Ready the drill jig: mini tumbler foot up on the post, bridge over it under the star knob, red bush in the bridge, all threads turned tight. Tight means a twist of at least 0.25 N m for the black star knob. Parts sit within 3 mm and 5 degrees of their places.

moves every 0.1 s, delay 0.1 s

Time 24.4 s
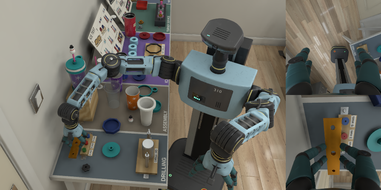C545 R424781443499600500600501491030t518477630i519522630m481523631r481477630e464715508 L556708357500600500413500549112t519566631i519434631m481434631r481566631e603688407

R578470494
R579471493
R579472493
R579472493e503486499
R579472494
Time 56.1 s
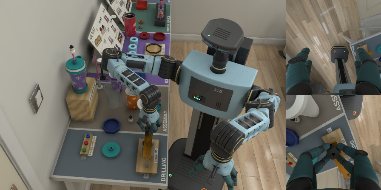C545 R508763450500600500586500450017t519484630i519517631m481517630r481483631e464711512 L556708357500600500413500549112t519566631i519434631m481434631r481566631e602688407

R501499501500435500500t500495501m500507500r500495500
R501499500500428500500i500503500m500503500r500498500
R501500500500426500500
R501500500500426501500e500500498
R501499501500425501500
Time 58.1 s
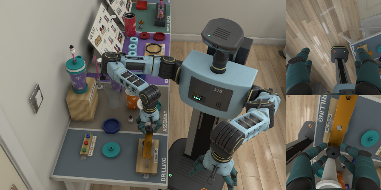C545 R508763450500600500407500462031t519477631i519524631m481524630r481476631e463716511 L556708357500600500413500549112t519566631i519434631m481434631r481566631e602688407

R501500501500425500500
R501499501500425500500
R501499501500425500500
R501499500500429500500
R501500500500448500500
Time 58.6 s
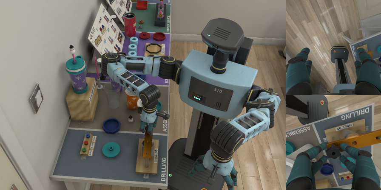C545 R508763450500600500486500401031t519477631i519524631m481524630r481476631e463717511 L556708357500600500413500549112t519566631i519434631m481434631r481566631e603688407

hold
hold
hold
hold
hold
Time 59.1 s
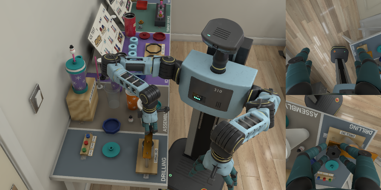C545 R508763450500600500521500402031t519477631i519524631m481524630r481476631e463718511 L556708357500600500413500549112t519566631i519434631m481434631r481566631e603688407

Rt499511500i500489500m500490500r500511500
R502499501500501500500
R502499501500503500500t500507500i500490500m500490500r500507500
R501499500500505500500t500501499i500497499m500497499r500503498
R501499500500510500500t500505497i500492496m500492496r500508496e501496499
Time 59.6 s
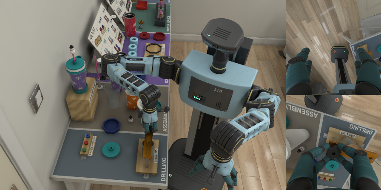C545 R508763450500600500519500402017t519484631i519516631m481517631r481484631e463718511 L556708357500600500413500549112t519566631i519434631m481434631r481566631e603688407

R501500501500518500500t500508496i500489494m500488494r500513494
R501499501500535500500m500489495r500512495
R501499501500552500500i500490496m500490496
R501498501500565500500m500489496
R501498501500571500500t500508497i500487495m500487495r500513495e501495500
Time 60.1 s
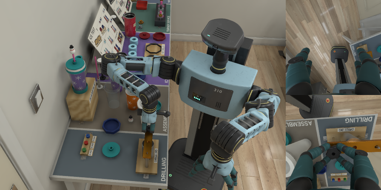C545 R508763450500600500477500403014t519485630i519515630m481516630r481486630e463717511 L556708357500600500413500549112t519566631i519434631m481434631r481566631e602688407

R501498501500573500500t500509496i500485493m500485493r500516493
R501498501500574500500t499510496i500484493m500484493r500517492
R501498501500574501500t499509496
R501498501500574501500
R501498501500574500500r500516493e501495500
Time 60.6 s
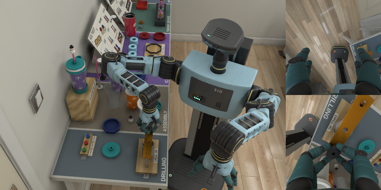C545 R508763450500600500405500467012t519486629i519514629m481515629r481486630e463716511 L556708357500600500413500549112t519566631i519434631m481434631r481566631e602688407

R501498501500574500500
R501498501500575500500
R501498501500575500500
R501498501500574500500
R501498501500574501500e500496500
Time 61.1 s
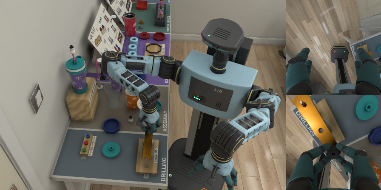C545 R508763450501600500431501572012t519486629i519514629m481515629r481486630e463715512 L556708357500600500413500549112t519566631i519434631m481434631r481566631e603688407

R501498501500574501500
R501498501500574500500
R501498501500574500500e501495500
R501498501500574500500
R501498501500574500500
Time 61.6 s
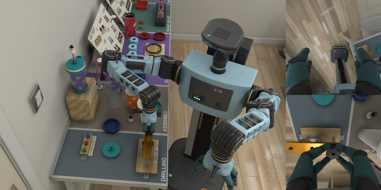C545 R508763450500600500516500599012t519486629i519514629m481515629r481486630e463714512 L556708357500600500413500549112t519566631i519434631m481434631r481566631e603688407

R501498501500574500500
R501498501500574500500e501495499
R501498501500574500500
R501498501500574500500
R501498501500575500500
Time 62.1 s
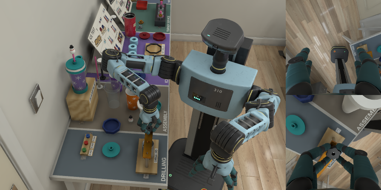C545 R508763450500600499596500528012t519486629i519514629m481515629r481486630e464712512 L556708357500600500413500549112t519566631i519434631m481434631r481566631e602688407

R501498501500575500500e501495499
R501498501500571500500
R501498501500551499500
R501498501500529499500
hold
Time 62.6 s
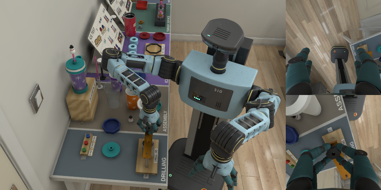C545 R508763450500600500585500447012t519486629i519514629m481515629r481486630e464711512 L556708357500600500413500549112t519566631i519434631m481434631r481566631e602688407

Rt500505499i500491497m500491497r500510496
hold
Ri500491496
Rt499504499i500492497m500492497r500508497
R501499501500498501500t499498500i500498499m500498499r500501499
R501499501500496501500t499493501i500506501m500505501r500493501
R501499501500492500500t500491501i500508501m500508501r500491501
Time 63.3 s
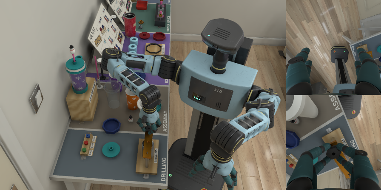C545 R508763450500600500584500446015t519485630i519516630m481516630r481485630e464711512 L556708357500600500413500549112t519566631i519434631m481434631r481566631e602688407

R501499501500480500500t500492501i500509501m500508501r500491501
R501499501500461500500
R501499500500444500500t500499500i500502500m500502500r500498500
R501499500500434500500e500501498
R501500500500429500500
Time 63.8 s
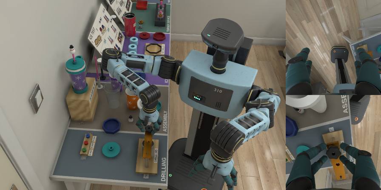C545 R508763450500600500599500487032t519476631i519524631m481524631r481476631e464712512 L556708357500600500413500549112t519566631i519434631m481434631r481566631e603688407

R501500501500428500500
R502500501500428501500
R501499501500428501500
R501499501500427500500e500501499
R501499500500427500500
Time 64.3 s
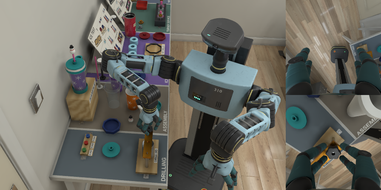C545 R508763450500600500564500576031t519476631i519524631m481524631r481476631e464713512 L556708357500600500413500549112t519566631i519434631m481434631r481566631e603688407

R501499500499428500500
R501499500499428500500
R501500501500428500500
R501500501500427500500e500502499
R501500501500427500500
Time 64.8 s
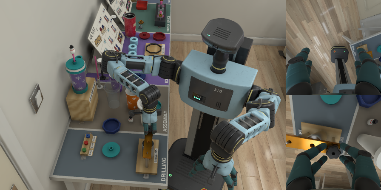C545 R508763450500600500470500595031t519476631i519524631m481524631r481476631e463714512 L556708357500600500413500549112t519566631i519434631m481434631r481566631e603688407

R501499501500428500500
R501499501500428500500
R501499500500428500500
R501499500499428500500e500502499
R501500500499427500500
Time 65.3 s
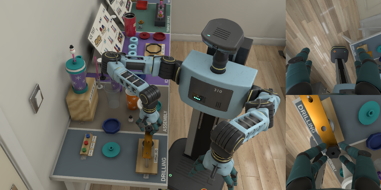C545 R508763450500600501406500535031t519476631i519524631m481524631r481476631e463715511 L556708357500600500413500549112t519566631i519434631m481434631r481566631e602688407

R501500501500427500500
R501500501500427500500
R501499501500428500500e500501499
R501499501500428500500
R501499500500428500500
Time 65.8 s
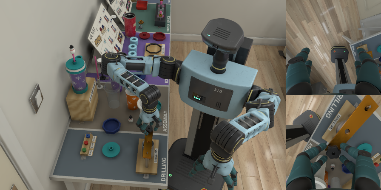C545 R508763450500600500427500432031t519476631i519524631m481524631r481476631e463716511 L556708357500600500413500549112t519566631i519434631m481434631r481566631e603688407

R502500500500428500500
R502500500500428500500e500502498
R501500501500427500500
R501499501500439500500
R501499501500461500500
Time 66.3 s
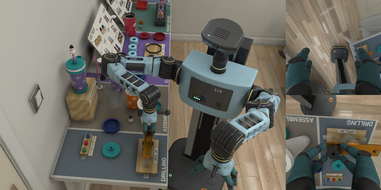C545 R508763450500600500518500402031t519476631i519524631m481524631r481476631e463717511 L556708357500600500413500549112t519566631i519434631m481434631r481566631e602688407

hold
hold
hold
hold
Rt500505500i500495500m500496500r500504500
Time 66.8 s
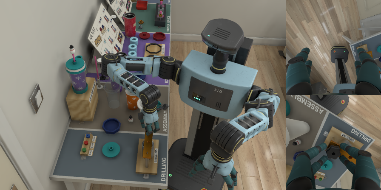C545 R508763450500600500541500409031t519476631i519524631m481524631r481476631e463717511 L556708357500600500413500549112t519566631i519434631m481434631r481566631e602688407

R501499500500501500500
R501499500500503500500t500505500m500496500r500504500
R501499501500505501500t500505500i500496500m500496500r500504500
R501500501500510501500t500505500i500496500m500496500r500504500
R501500501500517500500t500505500i500496500m500496500r500504500
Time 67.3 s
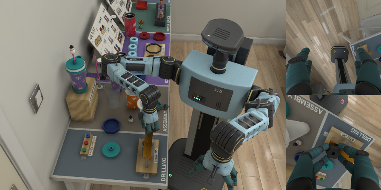C545 R508763450500600500538500408019t519483631i519518631m481519631r481481631e463717511 L556708357500600500413500549112t519566631i519434631m481434631r481566631e602688407

R501500500500535500500t500499500i500501500m500501500r500504500
R501500500500552500500t500504498i500494498m500494498r500505498e500496500
R501500500500565500500t500512495i500482493m500482493r500517493
R501499500500570500500t500520490i500471485m500471485r500526486
R501499501500572500500t500521489i500470483m500471484r500528484
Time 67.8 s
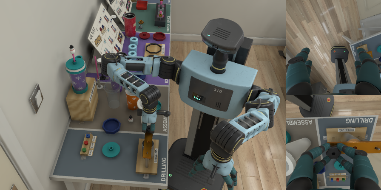C545 R508763450500600500480500402013t519486630i519515630m481515630r481486630e463717511 L556708357500600500413500549112t519566631i519434631m481434631r481566631e602688407

R501499501500573500500t499520490m500473485
R501498501500573500500e501495501
R501498501500573500500
R501498501500573500500
R501498501500573500500
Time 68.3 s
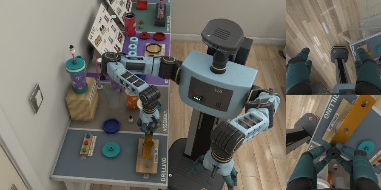C545 R508763450501600501403501474011t520487630i519514630m481514630r481487630e463715511 L556708357500600500413500549112t519566631i519434631m481434631r481566631e602688407

R501498501500573501500
R501498501500573501500e501494499
R501498501500573501500
R501498501500574500500
R501498501500574500500
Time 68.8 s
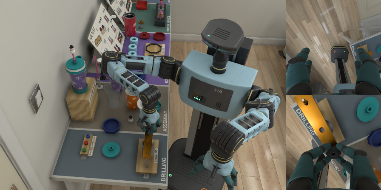C545 R508763450500600500427500569011t520487630i519514630m481514630r481487630e463714512 L556708357500600500413500549112t519566631i519434631m481434631r481566631e602688407

R501498501500573500500
R501498501500573500500
R501498501500571500500e501495500
R501498501500561500500
R501498501500550501500
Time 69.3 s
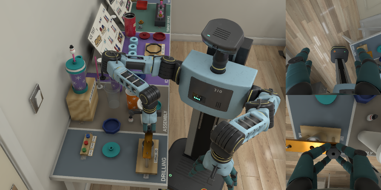C545 R508763450501600500517500599010t520487630i519514630m481514630r481487630e464713512 L556708357500600500413500549112t519566631i519434631m481434631r481566631e602688407

R501498501500541501500
R501498501500537500500
R501498501500535500500t499514495i501479490m501481491r501520491
R501498501500534500500t499513495i501480491m501482492r501518492
R501498501500534500500m501482492
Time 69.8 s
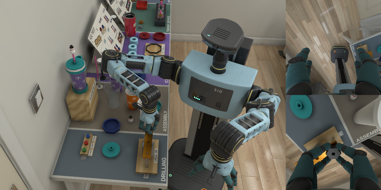C545 R508763450500600500561500579011t520487630i519514630m481514630r481487630e464713512 L556708357500600500413500549112t519566631i519434631m481434631r481566631e603688407

R501499501500534500500i501480490m501482491r501519491
R501499501500534500500t499516493i501477488m501478489r501522489e501496500
R501499501500534500500t499518492i501474486m501475487r501524487
R501498501500535500500t499520490i501472484m501472485r501527485
R501498501500534500500i501472484m501472484r501526485
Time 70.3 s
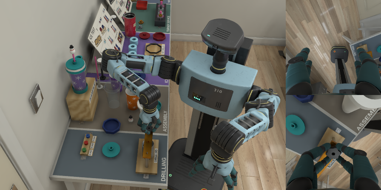C545 R508763450500600500590500543010t519487630i519513630m481514630r481487630e464712512 L556708357500600500413500549112t519566631i519434631m481434631r481566631e602688407

R501498501500528500500r500527484
R501498501500521500500
R501499501500496500500
hold
hold
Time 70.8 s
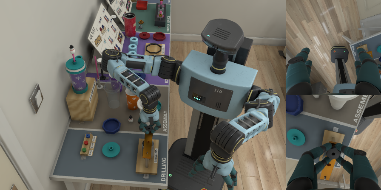C545 R508764450500600500597500523007t520489629i519513630m481513629r481488629e464712512 L556708357500600500413500549112t519566631i519434631m481434631r481566631e602688407

R501499501
hold
R501499501500502500500
R501499501500509500500
R501499501500515500500
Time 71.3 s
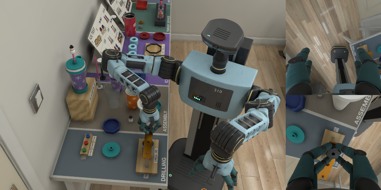C545 R508764450500600500597500524007t521490629i519513630m481513629r481488629e464712512 L556708357500600500413500549112t519566631i519434631m481434631r481566631e602688407

R501499501500513500500t498514493i500477487m500478488r500523487
Rt498515492i500474485m500475486r500525486
R501499501500504501500t498517491i500473484m500473484r500526484
hold
Rm500473485
